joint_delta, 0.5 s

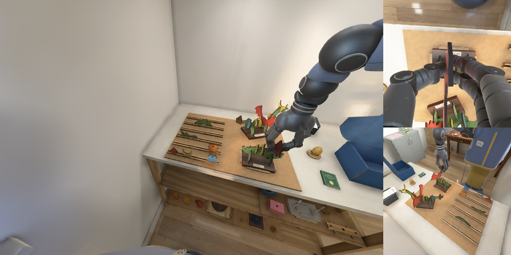R joints 132 43 -119 131 -73 24 83, 570 -213 181, -1 0 -100, -1 100 0, 0, tips 0 -10 176, 15 12 177, -15 12 177. Torso joints 574. Base. Camera 136 19 580, 73 23 -64, 29 -96 0

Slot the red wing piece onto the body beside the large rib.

R491531502507518485496500t500527485i500478489m500477489 B500500500
